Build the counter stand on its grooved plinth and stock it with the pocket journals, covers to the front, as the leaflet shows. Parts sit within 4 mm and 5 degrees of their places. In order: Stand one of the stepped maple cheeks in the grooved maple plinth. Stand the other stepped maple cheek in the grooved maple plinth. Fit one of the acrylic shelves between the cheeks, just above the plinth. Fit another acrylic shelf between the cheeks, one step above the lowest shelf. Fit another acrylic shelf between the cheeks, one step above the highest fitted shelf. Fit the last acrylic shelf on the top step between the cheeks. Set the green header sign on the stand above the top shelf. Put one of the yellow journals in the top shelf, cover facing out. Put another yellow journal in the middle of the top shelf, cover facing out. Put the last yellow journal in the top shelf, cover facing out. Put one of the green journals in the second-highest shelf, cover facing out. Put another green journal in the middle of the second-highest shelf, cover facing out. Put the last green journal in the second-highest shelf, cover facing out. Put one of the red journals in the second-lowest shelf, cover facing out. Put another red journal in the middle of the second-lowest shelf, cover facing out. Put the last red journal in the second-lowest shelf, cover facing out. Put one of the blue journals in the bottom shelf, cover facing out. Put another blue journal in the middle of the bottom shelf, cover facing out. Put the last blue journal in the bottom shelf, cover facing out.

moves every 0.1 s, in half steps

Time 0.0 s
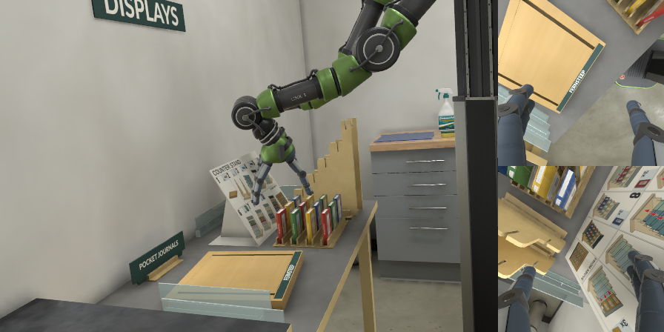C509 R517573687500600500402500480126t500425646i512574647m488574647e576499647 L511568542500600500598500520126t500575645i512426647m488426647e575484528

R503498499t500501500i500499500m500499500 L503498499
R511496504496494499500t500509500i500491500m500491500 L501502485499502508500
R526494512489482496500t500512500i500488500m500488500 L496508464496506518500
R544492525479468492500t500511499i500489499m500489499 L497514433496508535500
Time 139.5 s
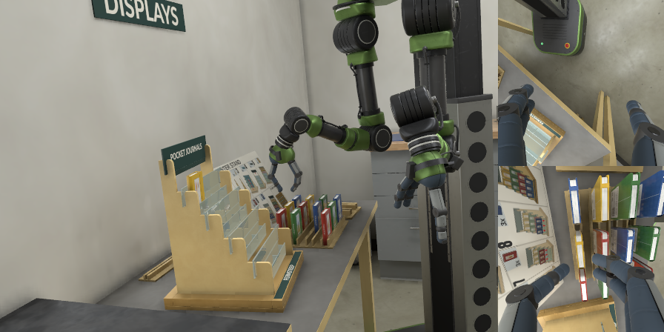C509 R520584635505600499592495462032t500475645i512524646m488524647e607554668 L580576484495597526519526405126t500575645i512426647m488426647e618555554

hold
hold
hold
hold
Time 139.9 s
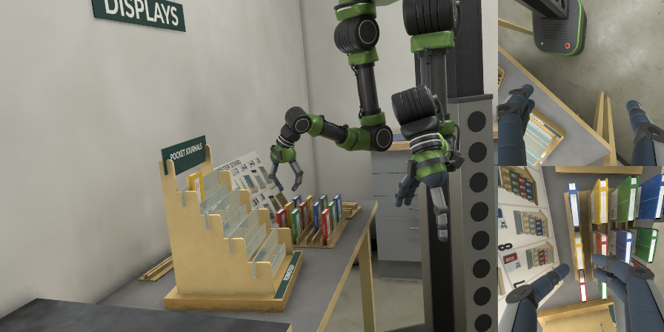C509 R521584636504600498592495462032t500475645i512524646m488524647e607554668 L580575485495597525519526405126t500575645i512426647m488426647e618555554

hold
hold
hold
R501514503502498505500
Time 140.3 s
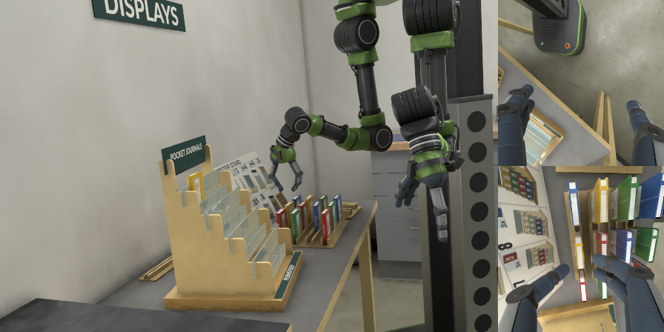C509 R521584636504600498592495462032t500475645i512524646m488524647e607554668 L580575485495597526519526405126t500575645i512426647m488426647e618555554

R499530504503496510500
R499542502500498504500
R499544502499500497500
R502532501498502495500
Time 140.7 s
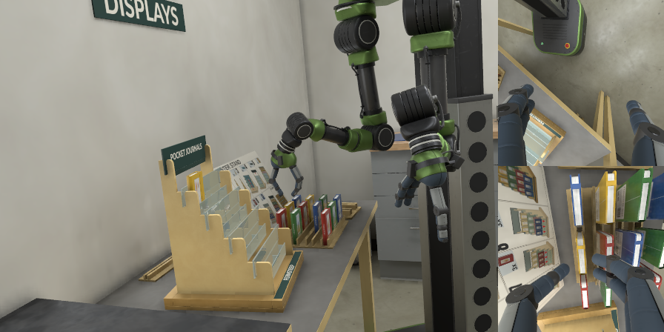C509 R520589636502600499593498463032t500475645i512524646m488524647e610554669 L580575485495597526519526405126t500575645i512426647m488426647e618555554

hold
hold
hold
hold
hold
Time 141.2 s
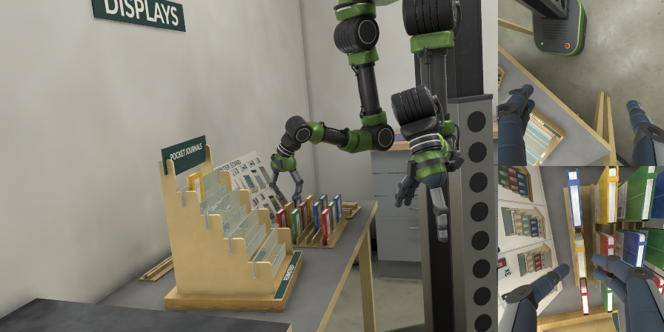C509 R520592636504600498592496462032t500475645i512524646m488524647e609554669 L580575485495597526519526405126t500575645i512426647m488426647e618555554

hold
hold
R501500503
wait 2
R502518501t500505500i500495500m500494500
R502536501
R504548501t500505500i500495500m500494500
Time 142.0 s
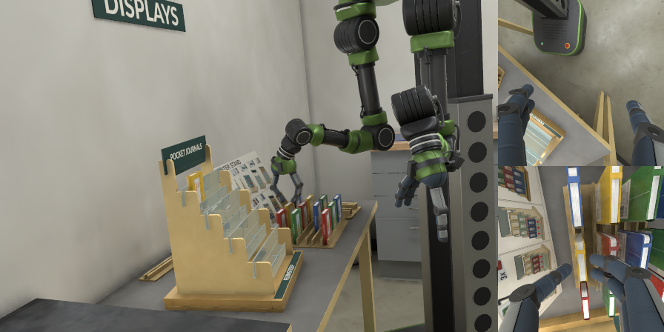C509 R520595636504600499592496462024t500479645i512520646m488520647e610554669 L580575485495597526519526405126t500575645i512426647m488426647e618555554

R502544501498502499500t500505500i500495500m500494500
R502532501t500505500i500495500m500494500
Rt500505500i500495500m500494500
R502506501500500500500t500505500i500495500m500494499
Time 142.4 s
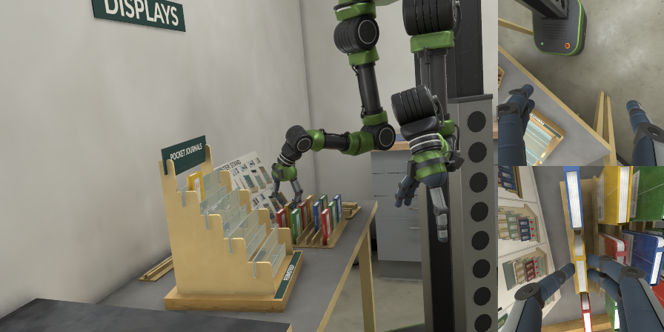C509 R520600636504600498592495461013t500484646i512515646m488514647e611553669 L580575485495597526519526405126t500575645i512426647m488426647e618555554

Rt500505500i500495500m500498499
Rt500501500i500499500m500498499
Rt500505498i500497499m500495498
Rt500508496i500494497m500491497
R502496501t500511495i500492496m500489496
R502478501
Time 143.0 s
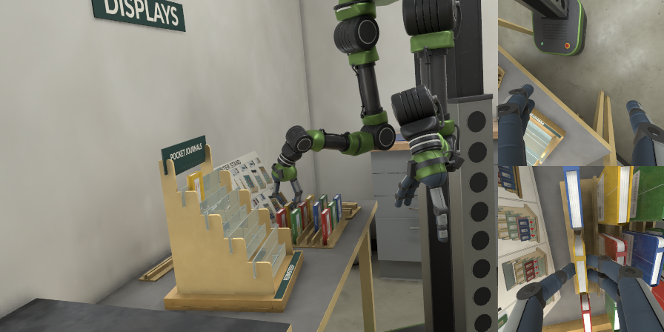C509 R520600636505600498592495462010t500486645i512513646m488513647e611553669 L580575485495597526519526405126t500575645i512426647m488426647e618555554

R502456501i500492497
R499436502502500501500
R493424502508500503500
R471418502518498509500
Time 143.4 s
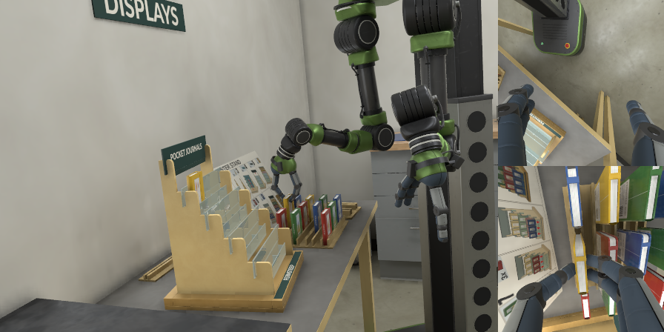C509 R520592636504600499592496461009t500487645i512513646m488513647e609554669 L580575485495597526519526405126t500575645i512426647m488426647e618555554

R446414497529498515500
R422412480534496517500
R413410459535494520500
R426412430528490517500
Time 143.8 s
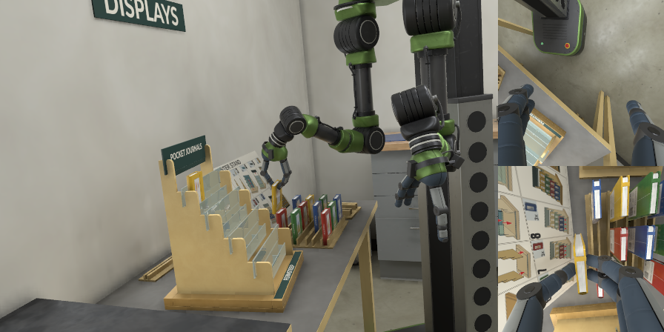C509 R511580635497599513593508463009t500487645i512513646m488512647e597555662 L580575485495597525519526405126t500575645i512426647m488426647e618555554

R446414403520488514500
R471420383509486510500
R487422374504486508500
R496422373498488506500
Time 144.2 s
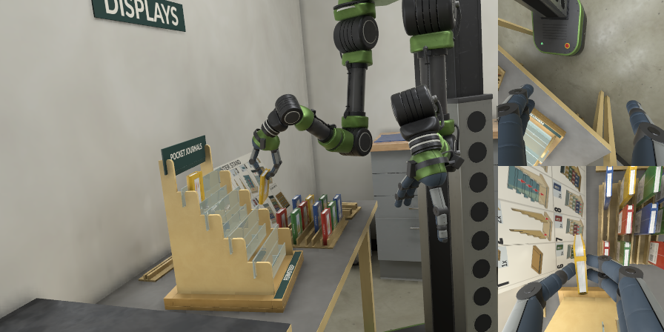C509 R502567620488597523594518471009t500487645i512513646m488512647e584553651 L580575485495597525519526405126t500575645i512426647m488426647e618555554

R498420373496490505500
R495414376496492505500
R489410381496496505500
R480406386495498507500
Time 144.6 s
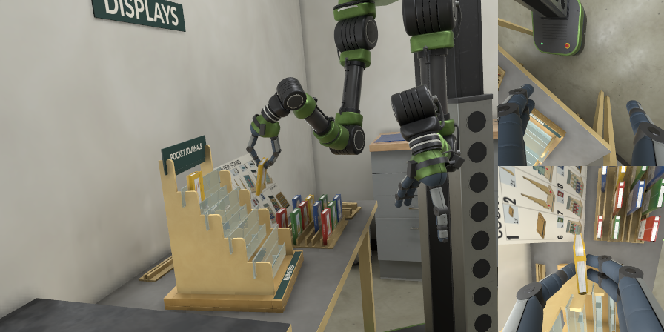C509 R501553598484596521595521476009t500487645i512513646m488512647e575549637 L580575485495597526519526405126t500575645i512426647m488426647e618555554

R471406387
R461412387494502504500
R451420386494504504500
R443432383
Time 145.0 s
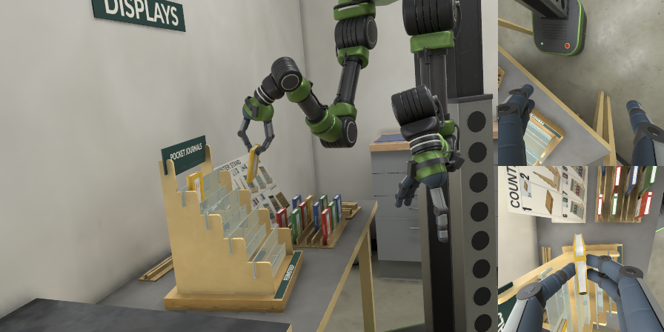C509 R495539579482596519594523475009t500487645i512513646m488512647e565539620 L580575484495597526519526405126t500575645i512426647m488426647e618555554

R438442379495502502500
R433454377493500502500
R431464376
R425476380493498502500
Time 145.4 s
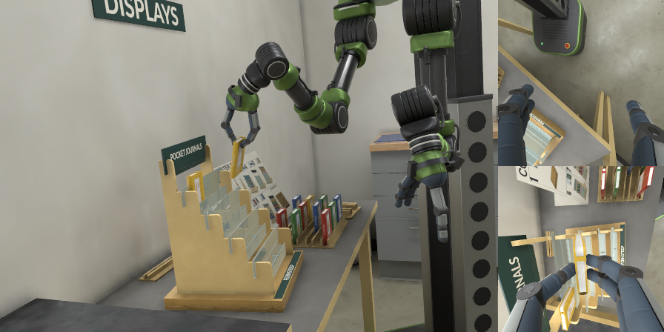C509 R485532559481597517594523473009t500487645i512513646m488512647e556525606 L580575484495597526519526405126t500575645i512426647m488426647e618555554

R423488391493498502500
R428504418493498502500
R440516448
R462516477
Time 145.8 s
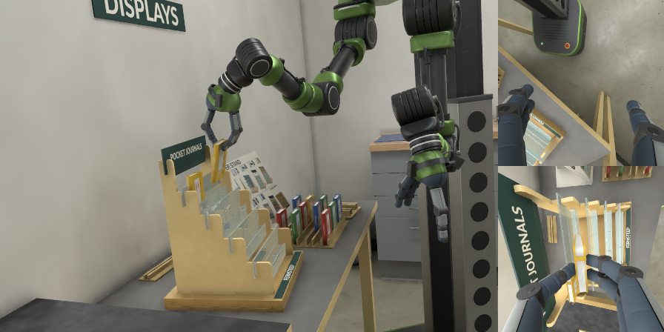C509 R474531545481597515594523473009t500487645i512513646m488512647e549510597 L580575484495597526519526405126t500575645i512426647m488426647e618555555

R481510493
hold
hold
hold
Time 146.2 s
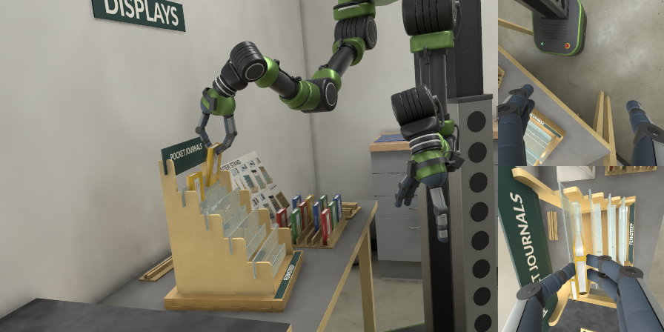C509 R471532543481597514594523473009t500487645i512513646m488512647e548508597 L580575485495597526519526405126t500575645i512426647m488426647e618555555

hold
R489516507497496501500
R479534511
R479546511499496502500
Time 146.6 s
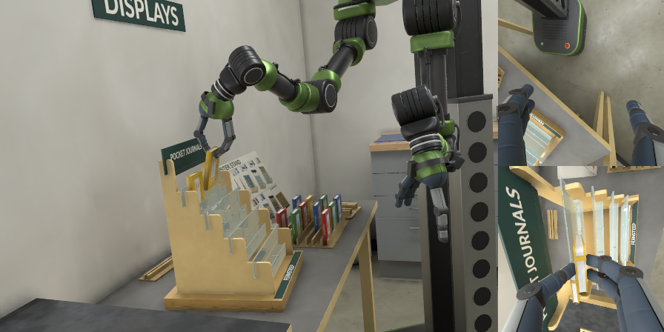C509 R469535543480597513594523474009t500487645i512513646m488512647e547509598 L580575484495597526519526405126t500575645i512426647m488426647e618555555

R486544510
R494534504499498502500
R499522502
R501512498
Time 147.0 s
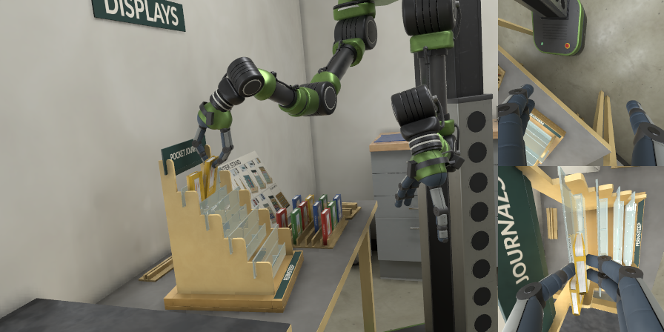C509 R467541544479597513594523475009t500487645i512513646m488512647e547511599 L580575484495597526519526405126t500575645i512426647m488426647e618555555

R500506496
R500508500496498500500
R500510506493498502500
R494512517488498504500
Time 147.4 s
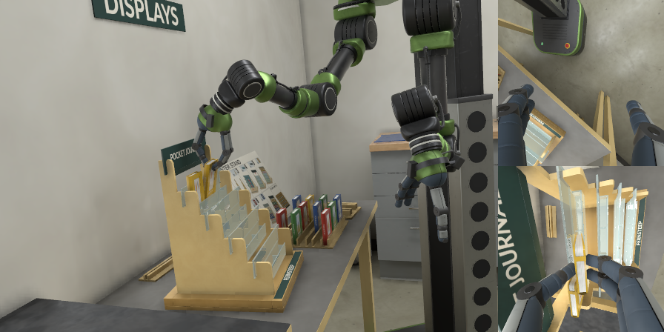C509 R467543543479597511594523476009t500487645i512513646m488512647e547511599 L580575484495597526519526405126t500575645i512426647m488426647e618555555

R487512523488500504500
R481514523488500504500
R480516518
R485516512497500501500
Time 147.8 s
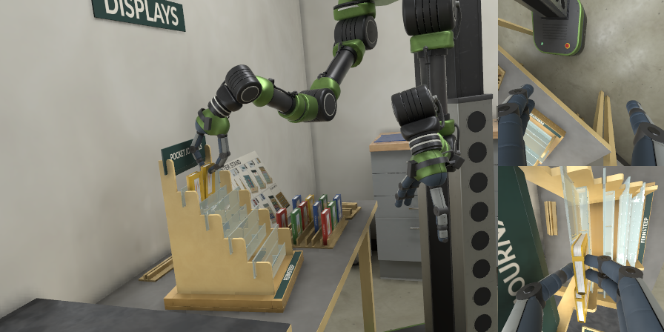C509 R464545546477597505594523474009t500486645i512512646m488512646e547516603 L580575485495597526519526405126t500575645i512426647m488426647e618555555

R491516507
hold
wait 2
Ri500494498m500492497
hold
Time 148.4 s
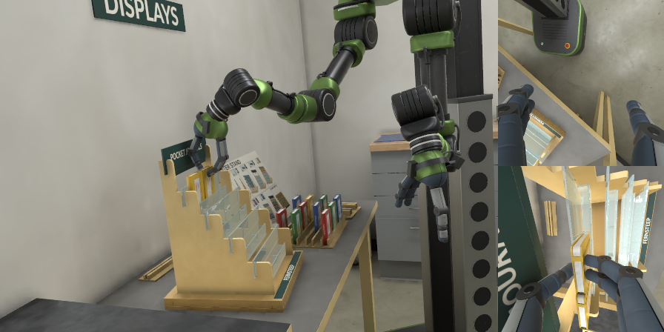C509 R463547546478597505594523474010t500485646i512512646m488512646e547516604 L580575485495597526519526405126t500575645i512426647m488426647e618555555

hold
Rt500506498i500497499m500496499
R501498503t500501500i500500501m500500501
R501494503t500499500i500502500m500502500
R501490503t500498500i500503500m500503500
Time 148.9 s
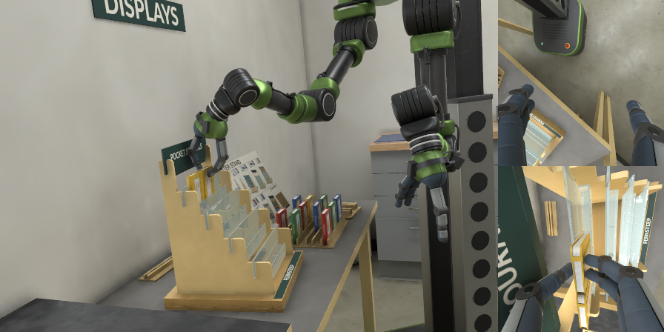C509 R463547546477597505594523474012t500484646i512513646m488513647e547516604 L580575485495597526519526405126t500575645i512426647m488426647e618555555

R506472502t500497499i500504499m500504499
R511454506t500492499i500508500m500508500
R530450528i500508500m500509500
R551458557499502497500i500506501
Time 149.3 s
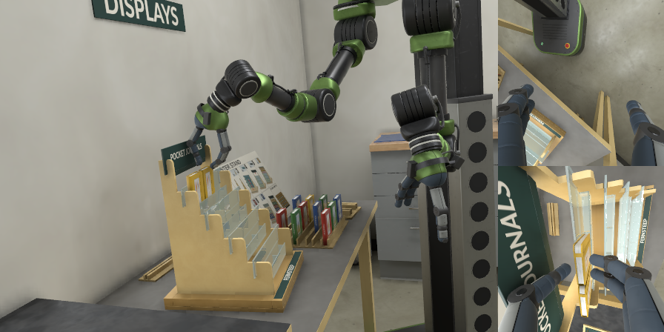C509 R464542547477597505594523474026t500477645i512520646m488520646e547516604 L580575484495597526519526405126t500575645i512426647m488426647e618555555

R572480588
R582496607
R589512618501502496500i500501500
R590520621501502496500
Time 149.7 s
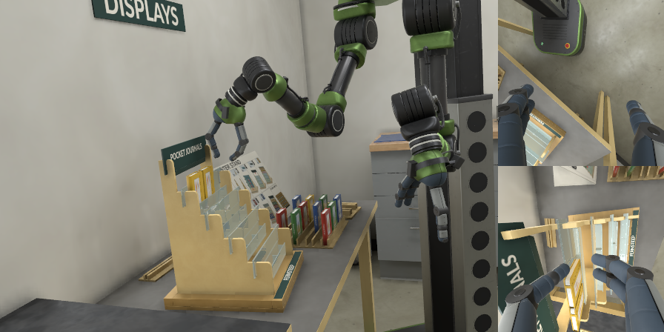C509 R475540562478598504594522473031t500475645i512523646m488524646e554529613 L580575485495597526519526405126t500575645i512426647m488426647e618555555

R592528621501502496500i500501500
R590534621501502496500
R588542620500502496500
R586550619500502494500
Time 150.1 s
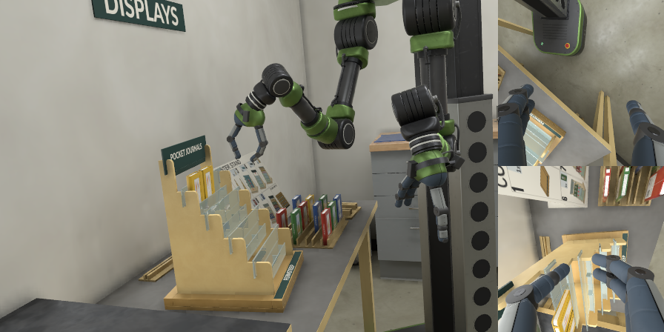C509 R491546582480598504594520473032t500475645i512524646m488524646e565542626 L580575485495597526519526405126t500575645i512426647m488426647e618555554

R583558616500502494500
R580564613500504494500
R579568610498504493500
R579570608498504493500
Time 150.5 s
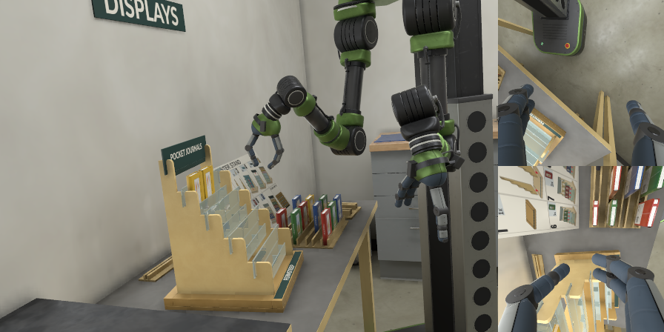C509 R503556600484599504594517471032t500475645i512524646m488524646e577551642 L580575485495597526519526405126t500575645i512426647m488426647e618555554

R581570609497506490500
R581566609497506490500
R582562612495506490500
R582560612495506490500
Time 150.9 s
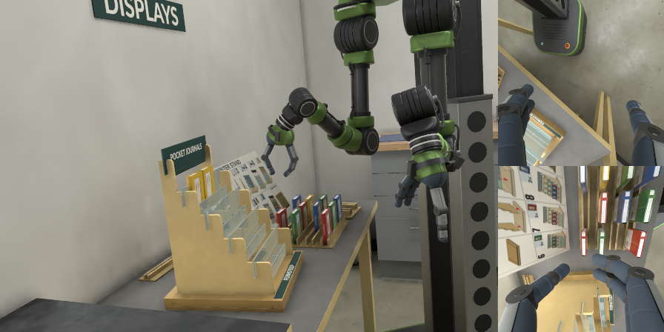C509 R516567617489599502594511468032t500475645i512524646m488524646e593555659 L580575485495597526519526405126t500575645i512426647m488426647e618555554

R582562612495506490500
R581564611496506488500
R579566610496506488500
R575568609496506488500
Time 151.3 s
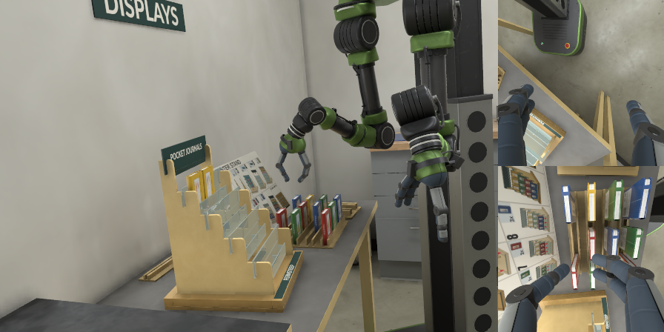C509 R527576632494600500594505465032t500475645i512524646m488524646e611553673 L580575485495597526519526405126t500575645i512426647m488426647e618555554

R573572604496504488500
R568574598498504489500
R554570578498504489500
R539560555497504490500
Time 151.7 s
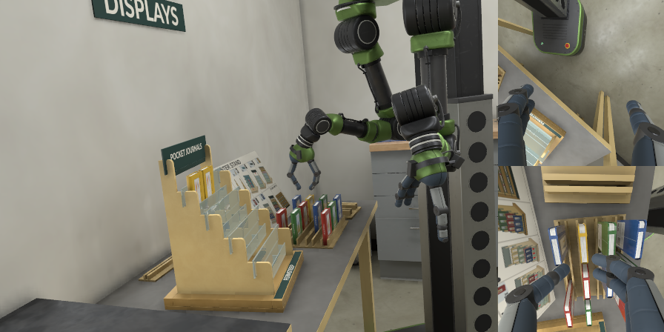C509 R538589649502600498593498462032t500475645i512524646m488524646e630547678 L580575485495597526519526405126t500575645i512426647m488426647e618555554

R522540532498502493500
hold
R504508506
hold
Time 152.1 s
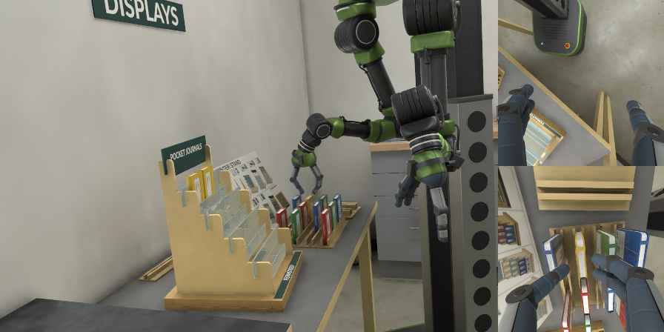C509 R540592652504600497592495462032t500475645i512524646m488524646e635546676 L580575485495597526519526405126t500575645i512426647m488426647e618555554

hold
hold
R502516501502500501500t500504500i500496500m500497500
R504532501m500496500
R504542501t500504500i500496500m500496500
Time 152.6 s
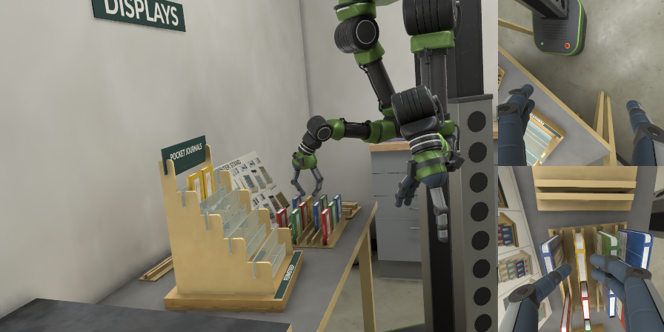C509 R540595652504600498592496462025t500479645i512521646m488521646e635545677 L580575485495597526519526405126t500575645i512426647m488426647e618555554

R504542501t500504500i500496500m500496500
R502530501t500504500i500496500m500496500
Rt500504500i500496500m500496500
Rt500504500i500496500m500496500
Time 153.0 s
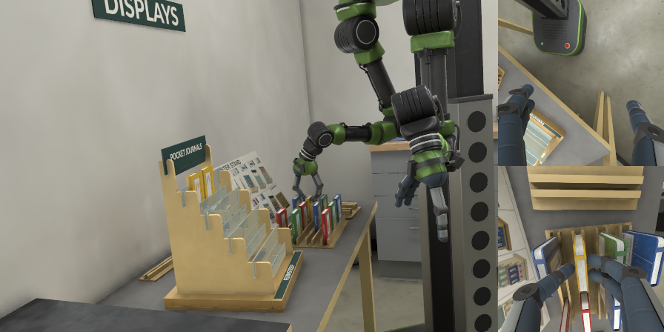C509 R541600652504600498592496462017t500483645i512517646m488517646e635545677 L580575485495597526519526405126t500575645i512426647m488426647e618555554

Rt500504500i500496500m500496500
Rt500504500i500496500m500496500
R501500503t500499500i500495500m500496500
Rt500502499i500499499m500499499
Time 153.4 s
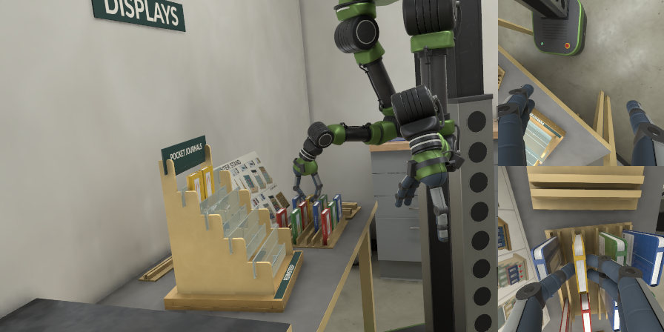C509 R540600652504600498592496462012t500485646i512514647m488514647e635545677 L580575485495597526519526405126t500575645i512426647m488426647e618555554

Rt500507497i500496498m500497498
Rt500511495i500494497m500495497
R502496501t500511496i500493497m500493498
R502478501t500509497m500493498
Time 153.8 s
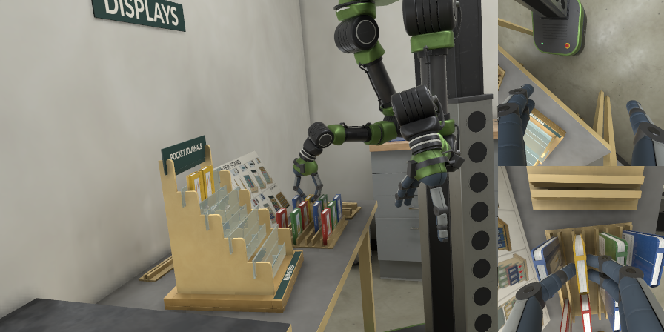C509 R541600652504600498592496462010t500487644i512513646m488514646e635545677 L580575485495597526519526405126t500575645i512426647m488426647e618555554

R502456501i500492497
R500434500503500499500
R499416497506498500500
R495396492517496500500
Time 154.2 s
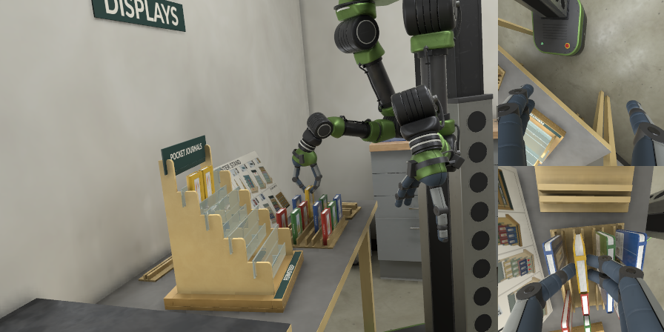C509 R541592652504600500592496462010t500487645i512513646m488514646e634545677 L580575485495597526519526405126t500575645i512426647m488426647e618555554

R485380482530492500500
R472372466539490499500
R457374448544490501500
R442386427542492503500
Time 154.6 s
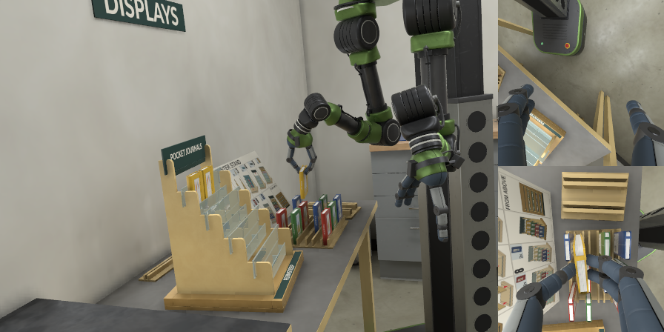C509 R535570647502598521594505467010t500487645i512513646m488514646e618551677 L580575485495597525519526405126t500575645i512426647m488426647e618555554

R433398411537494505500
R426410400527494508500
R424418395515494512500
R424422393498492516500
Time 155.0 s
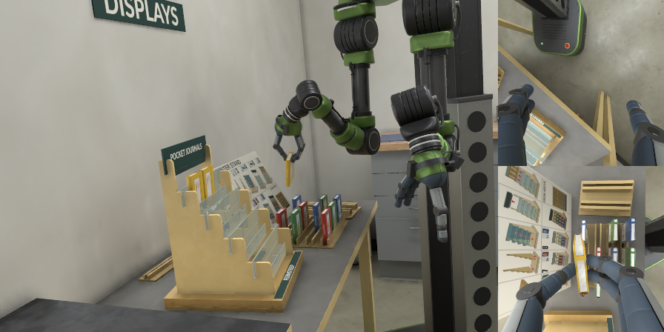C509 R523556632497594535595514472010t500487645i512513646m488514646e595555660 L580575485495597526519526405126t500575645i512426647m488426647e618555554

R427426392483492522500
R430428389475492523500
R433432386471492521500
R436440380477494517500
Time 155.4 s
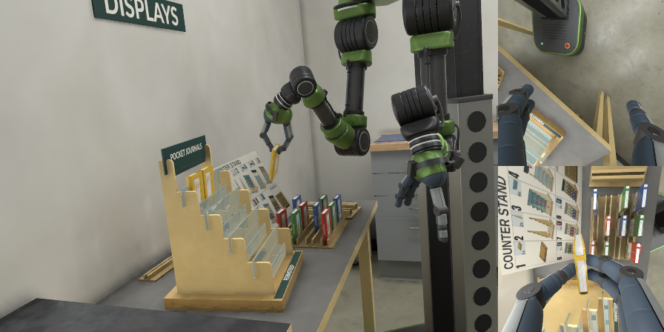C509 R512545614485596523594521474010t500487645i512513646m488514646e582552646 L580575485495597525519526405126t500575645i512426647m488426647e618555554

R435446376
R435450371495498507500
R435450369501500503500
R436450372
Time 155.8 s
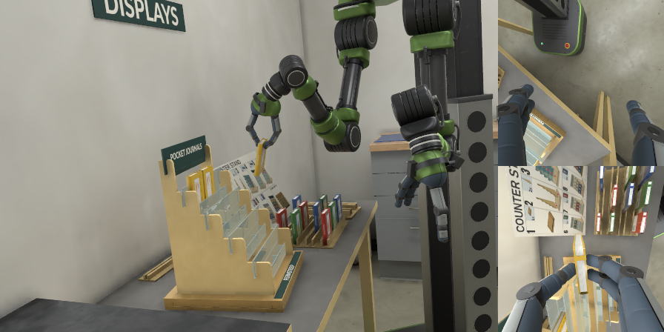C509 R501538593482596520594523474010t500487645i512513646m488514646e571546630 L580575485495597526519526405126t500575645i512426647m488426647e618555554

R436450372499500502500
R435450376495498502500
R431454376492498504500
R423468386490498503500
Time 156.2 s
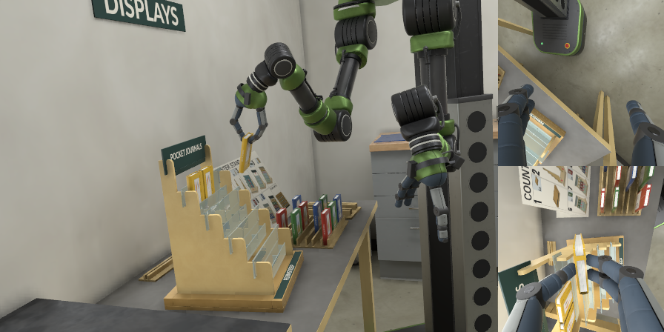C509 R490530572481596519594524474010t500487645i512513646m488514646e561534615 L580575484495597526519526405126t500575645i512426647m488426647e618555554

R415486400490498503500
R421508432
R434522465493498502500
R457522488
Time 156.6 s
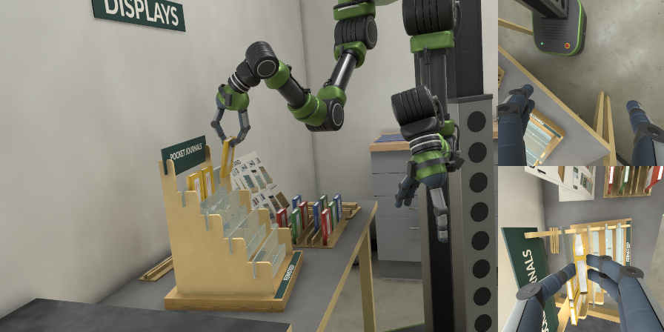C509 R478531561480597515594523474010t500487645i512513646m488514646e553524607 L580575484495597526519526405126t500575645i512426647m488426647e618555554

hold
R492506504
hold
R501500503
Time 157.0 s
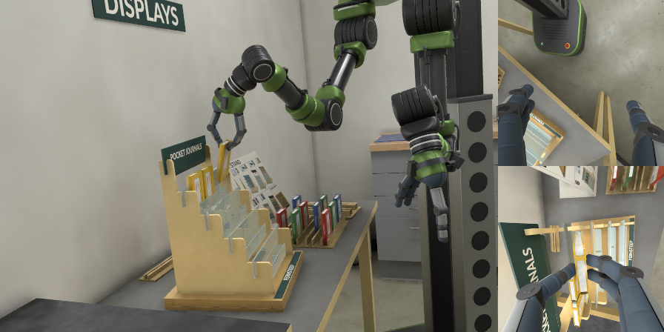C509 R476533561480597514594523474010t500487645i512513646m488514646e552524608 L580575485495597526519526405126t500575645i512426647m488426647e618555555

hold
hold
hold
R502496505
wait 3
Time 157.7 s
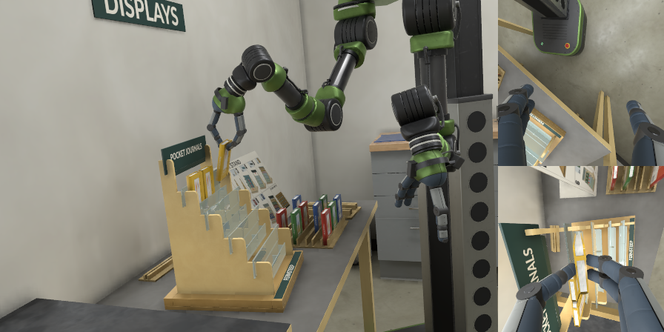C509 R476533561480597514594523474010t500487645i512513646m488514646e552524608 L580575485495597526519526405126t500575645i512426647m488426647e618555554

R488514510499502502500
R475530516
R475542516
R483544511
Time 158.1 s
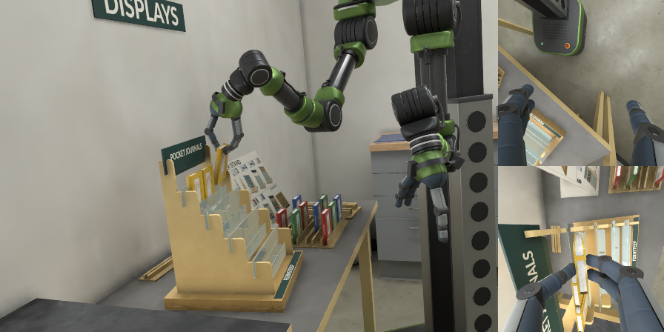C509 R473536563479597514593524473010t500487645i512513646m488514646e552525609 L580575485495597526519526405126t500575645i512426647m488426647e618555554

R493534506
R499522502
R501512498
R500506496
